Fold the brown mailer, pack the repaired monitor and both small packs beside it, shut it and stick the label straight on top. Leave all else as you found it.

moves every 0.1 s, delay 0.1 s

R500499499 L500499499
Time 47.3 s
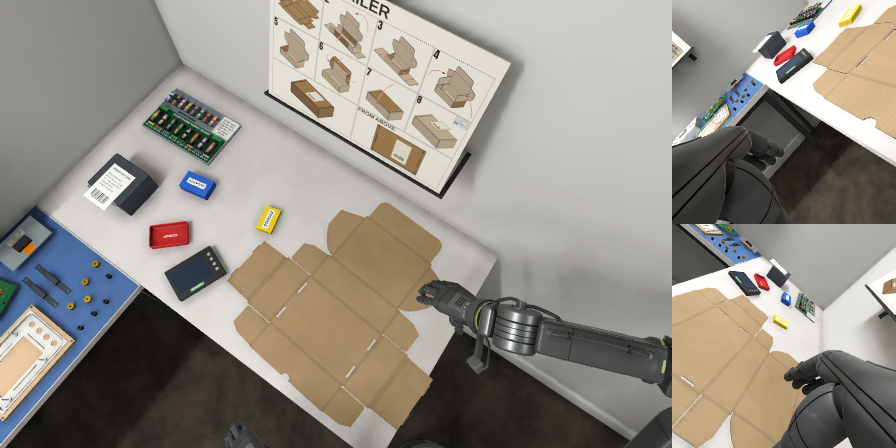C568 R554723293500600500427500569081t513490603i518589604m503590605r489590602l476588586e642666251 L461754233500600500573500431080t513510603i518411604m503410605r489410602l476412586e457697144

R500498499 L500498499
R501494499e499495501 L500495499e500496501
R501489498e499489501 L500489499e500490501
R501483498e499483501 L500483499e500484501
R500478498e498477501 L501477499e500478501
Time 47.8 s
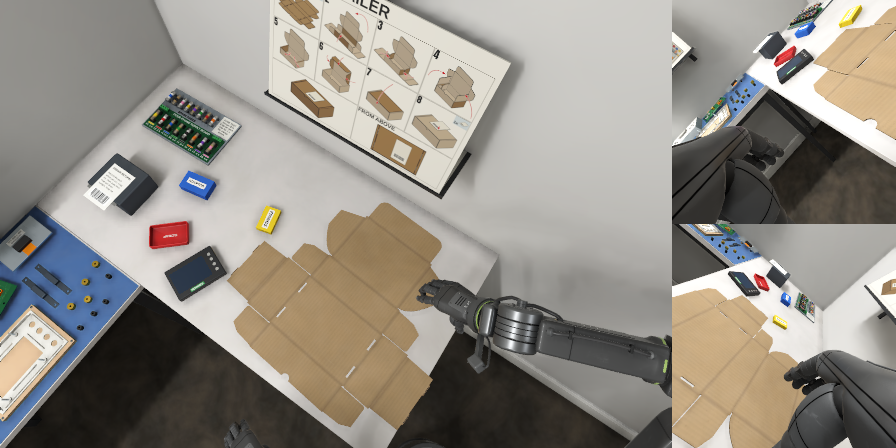C568 R555721293500600500427500569081t513490603i518589604m503590605r489590602l476588586e642663251 L461752233500600500573500431080t513510603i518411604m503410605r489410602l476412586e457694144

R500472499e498474501 L501472499e500474500
R500466499e499472500 L500467499e500471500
R501466499e499472500 L500466498e500470500
R500468498e499472500 L500468498e500471500
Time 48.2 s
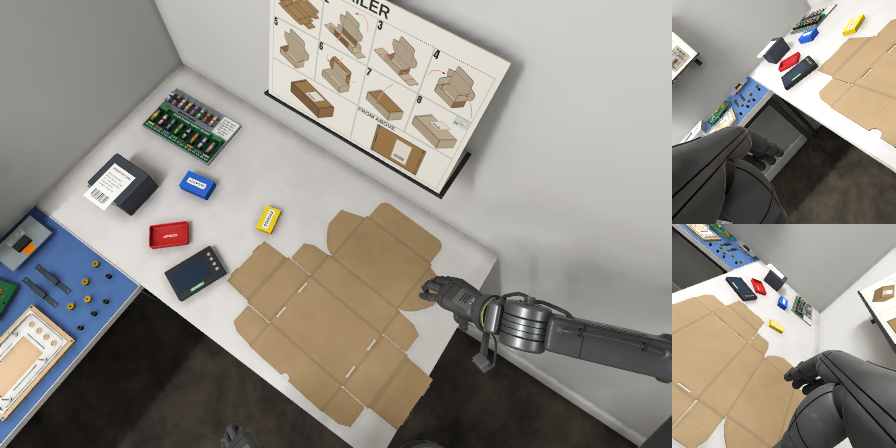C568 R555712293500600500427500569081t513490603i518589604m503590605r489590602l476588586e642655251 L461742233500600500573500431080t513510603i518411604m503410605r489410602l476412586e457685144

R500471498e499472500 L501471498e500472500
R500473499e498473501 L500473499e500474501
R500472499e499473501 L500473499e500474501
R501473499e499473501 L500473499e500474501
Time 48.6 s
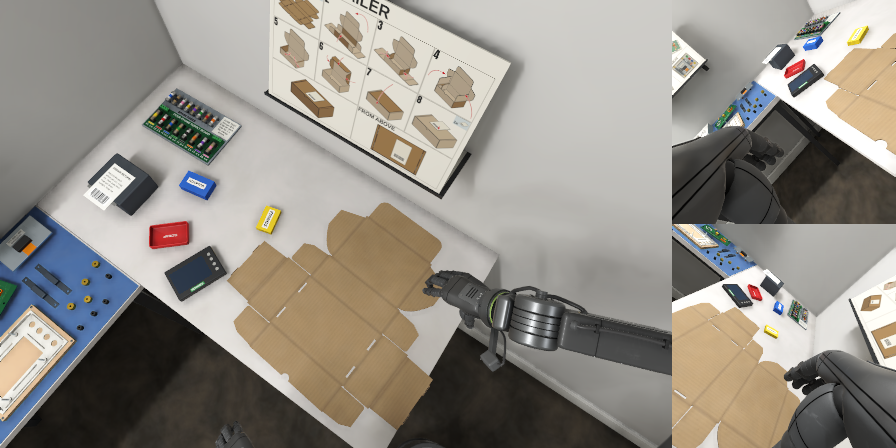C568 R554703293500600500427500569081t513490603i518589604m503590605r489590602l476588586e642646251 L461733233500600500573500431080t513510603i518411604m503410605r489410602l476412586e457676144

R501472499e499472501 L501472499e500473501
R501471498e499471501 L501471499e500472501
R500469498e499470501 L501470499e500471501
R500469498e498470501 L500470499e500471500
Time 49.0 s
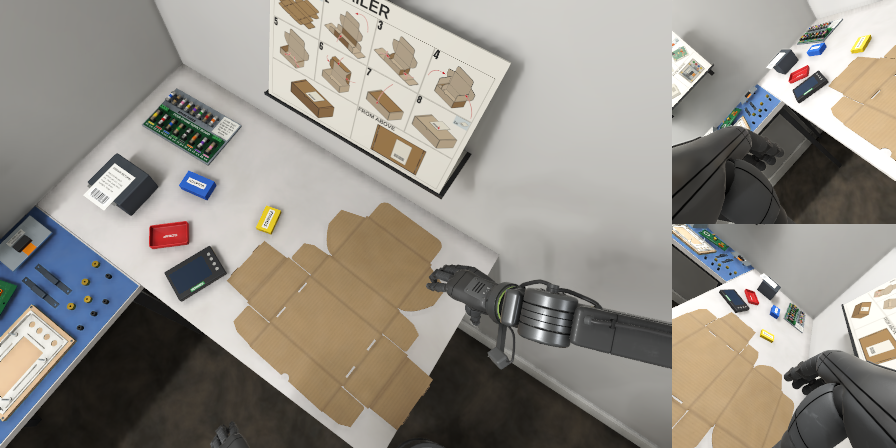C568 R555694293500600500427500569081t513490603i518589604m503590605r489590602l476588586e642637251 L462724233500600500573500431080t513510603i518411604m503410605r489410602l476412586e457667144

R500471499e498471501 L500471499e500472500
R500472499e498472501 L500472498e500473500
R501473499e499473501 L500473498e500474500
R501472498e499472501 L500473498e500473501
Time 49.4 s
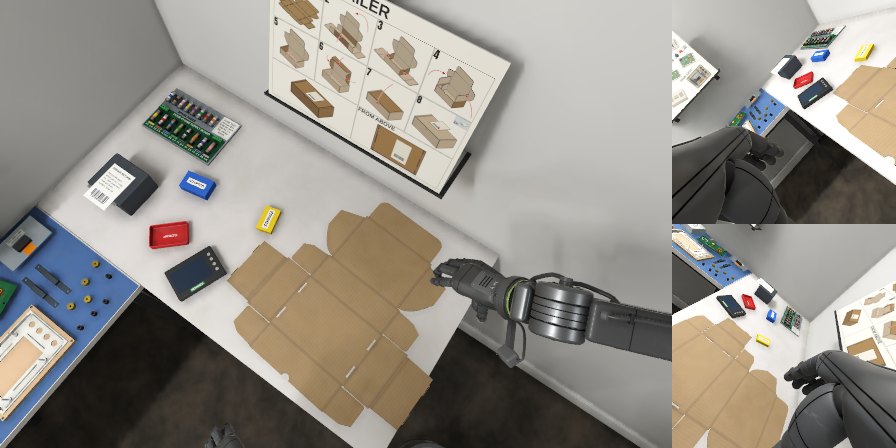C568 R554684293500600500427500569081t513490603i518589604m503590605r489590602l476588586e642628251 L461715233500600500573500431080t513510603i518411604m503410605r489410602l476412586e457658144

R501471498e499471501 L500471499e500472501
R500470498e498470501 L500470499e500471501
R500470499e498470501 L501470499e500471501
R500470499e498471501 L501470499e500471501
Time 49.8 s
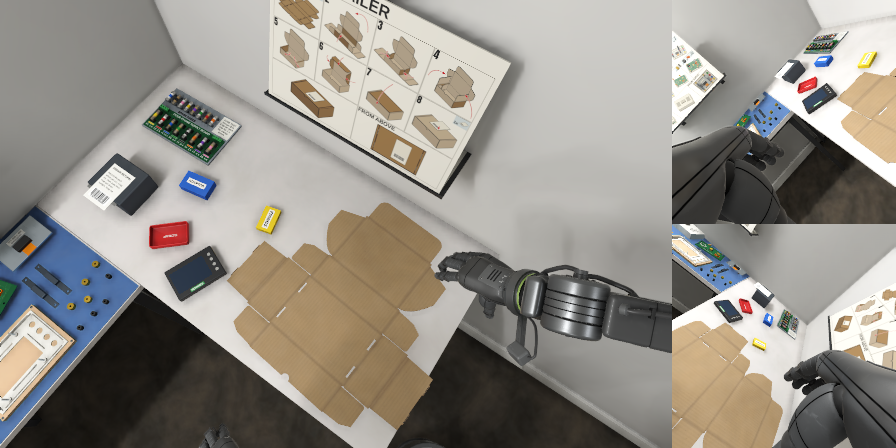C568 R555675293500600500427500569081t513490603i518589604m503590605r489590602l476588586e642618251 L461705233500600500573500431080t513510603i518411604m503410605r489410602l476412586e457649144

R500471499e499471501 L500471499e500472501
R501472498e499471501 L500472498e500473501
R501475498e498471502 L500475498e500474501
R501480498e498475502 L500480498e500477501
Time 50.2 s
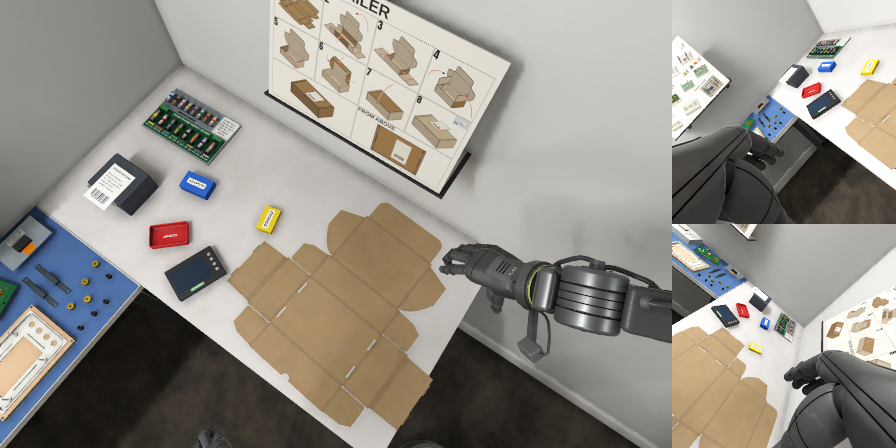C568 R555666293500600500427500569081t513490603i518589604m503590605r489590602l476588586e642609251 L461696233500600500573500431080t513510603i518411604m503410605r489410602l476412586e457640144

R500486498e498482502 L500486499e500484501
hold
hold
hold
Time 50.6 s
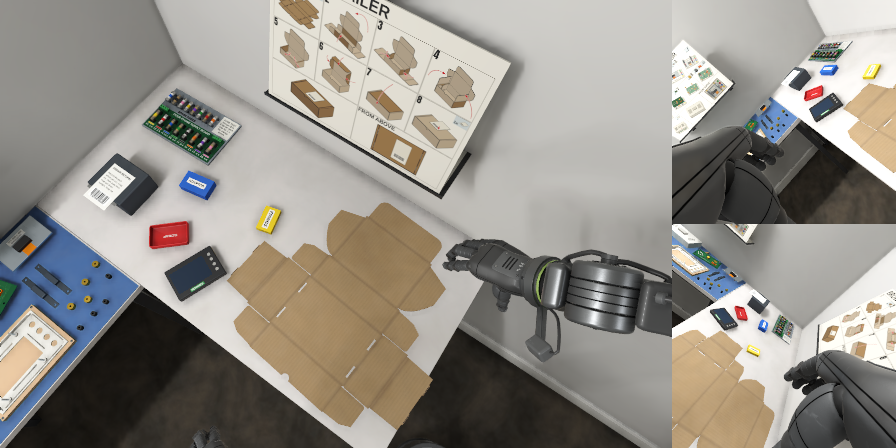C568 R554662293500600500427500569081t513490603i518589604m503590605r489590602l476588586e642604251 L461692233500600500573500431080t513510603i518411604m503410605r489410602l476412586e457636144

hold
L501498498
B501503496
B504508489
B507514482
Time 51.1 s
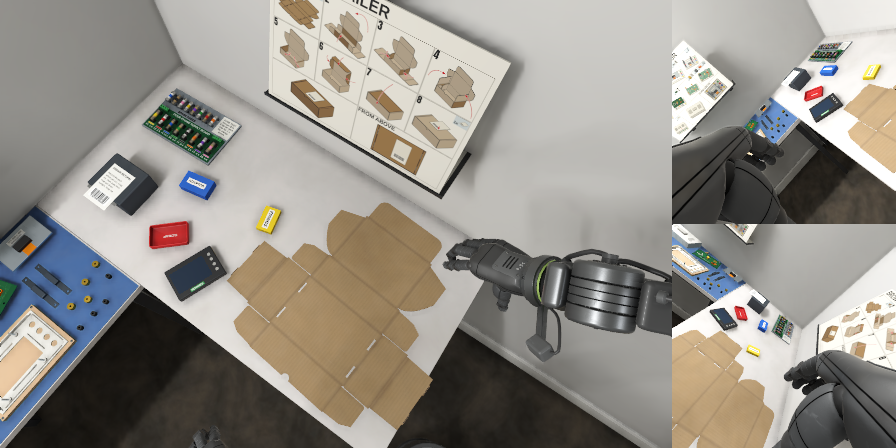C568 R555662293500600500428500569081t513490603i518589604m503590605r489590602l476588586e642604250 L462692233500600500572500431080t513510603i518411604m503410605r489410602l476412586e455636145

B509519475
B511524468
B514529462
B517533456
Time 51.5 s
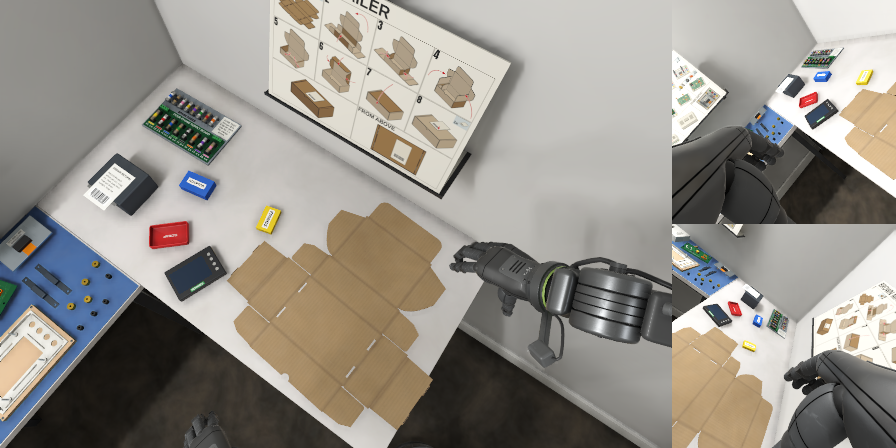C568 R557662291500600500434500575081t513490603i518589604m503590605r489590602l476588586e639604240 L459692239500600500566500425080t513510603i518411604m503410605r489410602l476412586e444636153

B519538449
B521542443
B524545439
B526548434
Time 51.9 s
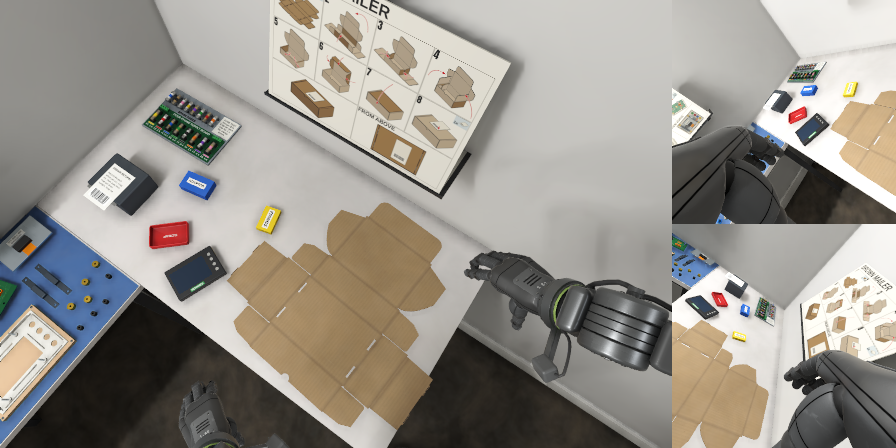C568 R562662286500600500447500585081t513490603i518589604m503590605r489590602l476588586e634604222 L456692252500600500553500415080t513510603i518411604m503410605r489410602l476412586e427636170

B527552430
B528554426
B530556423
B532558421
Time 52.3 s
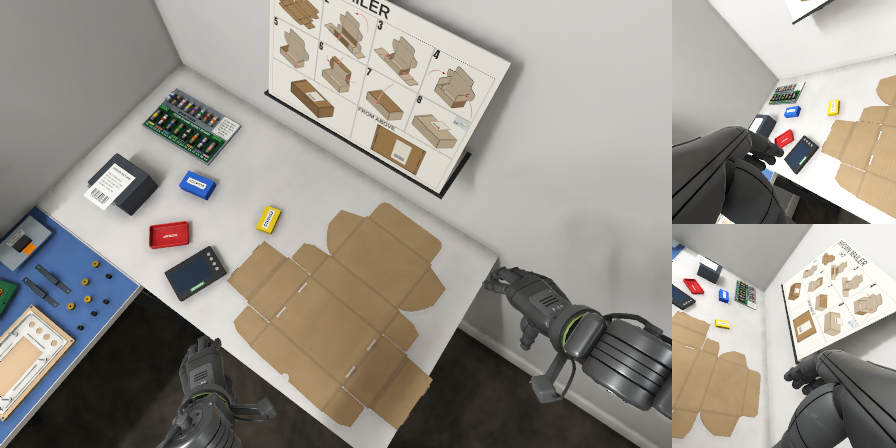C568 R566662280500600500466500594081t513490603i518589604m503590605r489590602l476588586e623604201 L456692269500600500534500406080t513510603i518411604m503410605r489410602l476412586e409636196

B532560419
R499499500 B533560417
B533561417
B533561417
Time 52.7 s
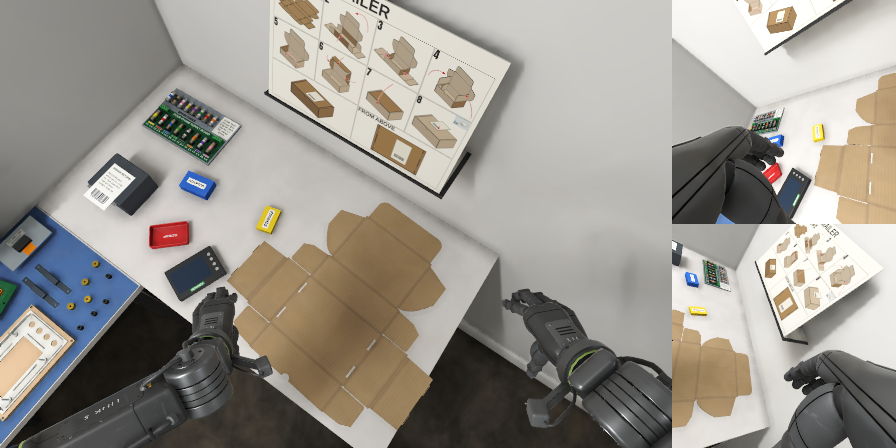C568 R569662271500600500491500600081t513490603i518589604m503590605r489590602l476588586e604604180 L459692288500600500509500400080t513510603i518411604m503410605r489410602l476412586e396636229

B533560417
B533559418
B531558420
B530557423
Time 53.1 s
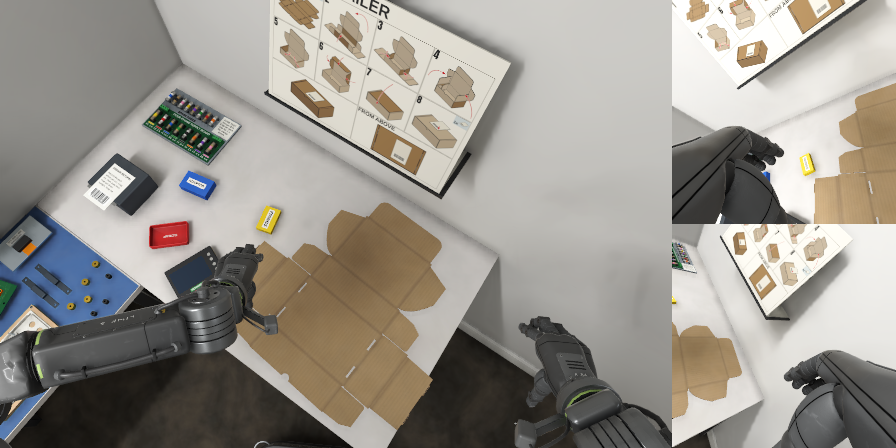C568 R570662262500600500516500599081t513490603i518589604m503590605r489590602l476588586e582604165 L468692306500600500484500401080t513510603i518411604m503410605r489410602l476412586e392636264

B529555426
B528552429
B526549433
B524546438
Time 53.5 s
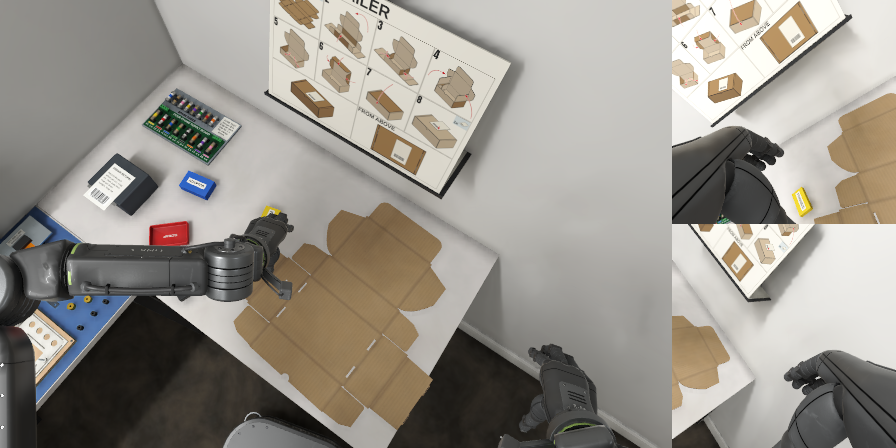C568 R568661254500600500538500593081t513490603i518589604m503590605r489590602l476588586e559604157 L479692319500600500462500407080t513510603i518411604m503410605r489410602l476412586e396635295

B521542443
B519538448
B517534454
L500499498 B515529461
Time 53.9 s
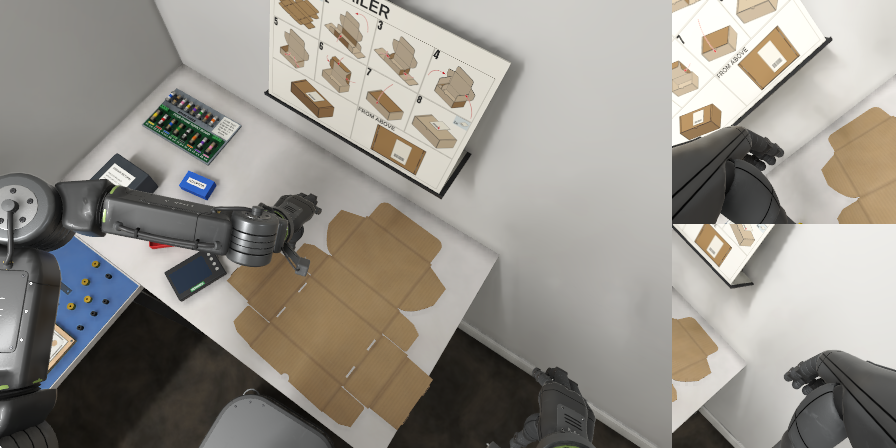C568 R567662248500600500553500585081t513490603i518589604m503590605r489590602l476588586e542604154 L489692328500600500447500415080t513510603i518411604m503410605r489410602l476412586e403635317

B512524467
B509520474
B507515481
B504509488
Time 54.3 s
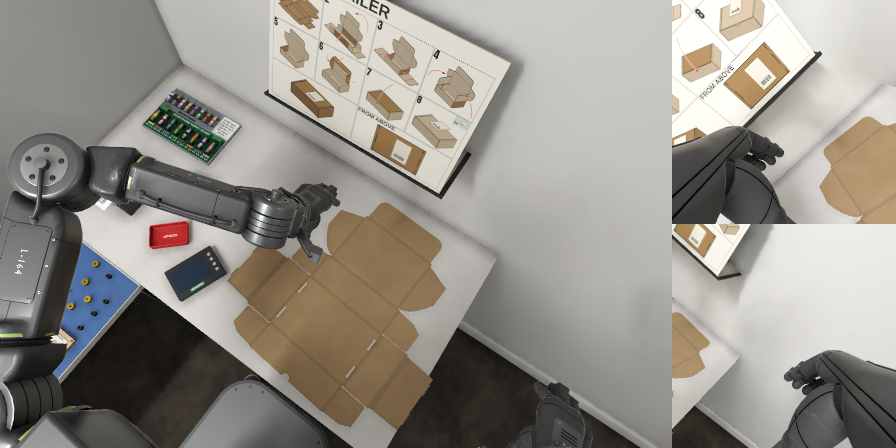C568 R565662246500600500561500580081t513490603i518589604m503590605r489590602l476588586e533604154 L496692332500600500439500420080t513510603i518411604m503410605r489410602l476412586e408635328

B502504494
hold
hold
hold
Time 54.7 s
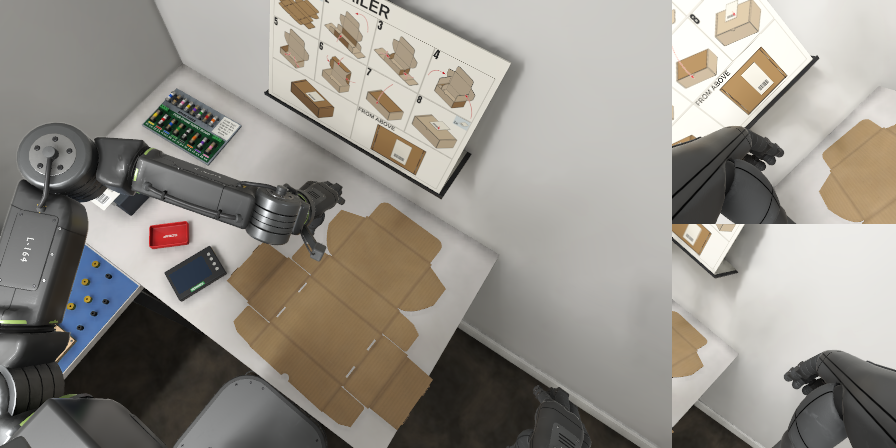C568 R565662245500600500562500579081t513490603i518589604m503590605r489590602l476588586e532604154 L497692332500600500438500421080t513510603i518411604m503410605r489410602l476412586e408635329

hold
hold
hold
hold
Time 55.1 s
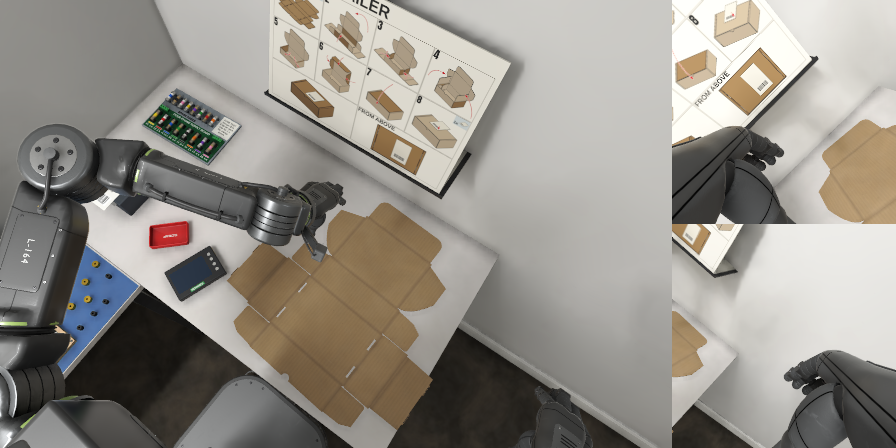C568 R565662245500600500562500579081t513490603i518589604m503590605r489590602l476588586e532604154 L497692332500600500438500421080t513510603i518411604m503410605r489410602l476412586e409636329

hold
L499500499
L500502499499502501500
L502506497498507502500e501512502
L505511495496512503500e502521503
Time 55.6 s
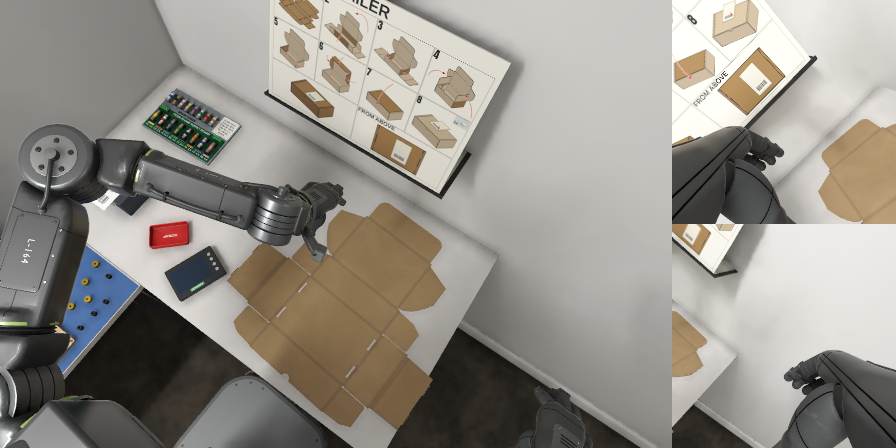C568 R565662245500600500562500579081t513490603i518589604m503590605r489590602l476588586e532604154 L498693332499600499436498423080t513510603i518411604m503410605r489410602l476412586e409636329

L507517494495518504500e504529503
L509523493493524505500e503538503
Re501500501 L509528494492529504500e502547502
L508533497492532502500e499554500
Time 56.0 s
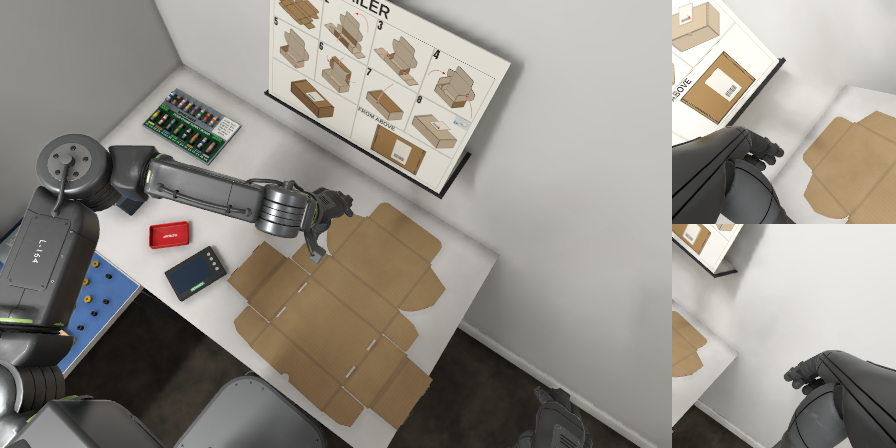C568 R565662245500600500562500579081t513490603i518589604m503590605r489590602l476588586e532605154 L500699329492599493420490441080t513510603i518411604m503410605r489410602l476412586e410647330

L504539501493534499500e496562496
L500545507494535496500e493566492
L494551512495534492500e489566488
L487557517497531489500e484567483
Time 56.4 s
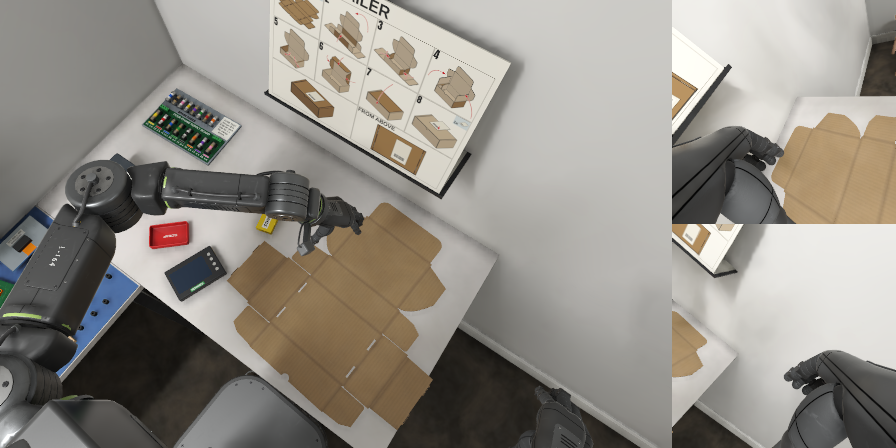C568 R565662245500600500562500579081t513490603i518589604m503590605r489590602l476588586e532605154 L502713330491599488404488476080t513510603i518411604m503410605r489410602l476412586e408667328

L479562521499528488500e481564479
L471565523502523487500e478560476
L465567524504519487500e477554474
L461566522506515488500e477547473
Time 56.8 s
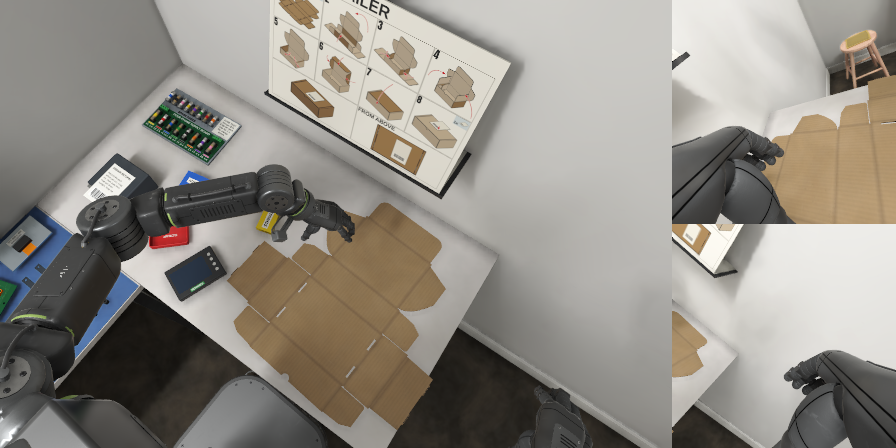C568 R565662245500600500562500579081t513490603i518589604m503590605r489590602l476588586e532605154 L495733338501599489400502504080t513510603i518411604m503410605r489410602l476412586e401687321

L459561519507511490500e478539474
L461554515507508492500e480531477
L466543511507506495500e484523481
L474531507505504497500
